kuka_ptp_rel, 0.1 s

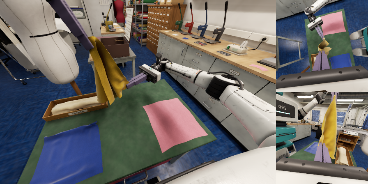R joints 73 35 -77 55 -20 90 -95, 504 -83 1011, -34 93 -12, 94 34 -1, 2. L joints 133 18 -100 68 -49 90 141, 495 33 1210, 14 -30 -94, -99 0 -15, 2. Torso joints 324. Base. Head -17 43. Camera 149 -25 1298, 70 -22 -68, -30 -95 0

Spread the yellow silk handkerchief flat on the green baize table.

R: PTP_REL {A1 1.63, A2 0.75, A3 -0.60, A4 1.06, A5 -1.39, A6 0.14, A7 1.52}
R: GRIP(0.4)
L: PTP_REL {A1 -0.14, A2 0.58, A3 0.00, A4 0.79, A5 0.14, A6 -0.19, A7 0.22}
L: GRIP(0.3)
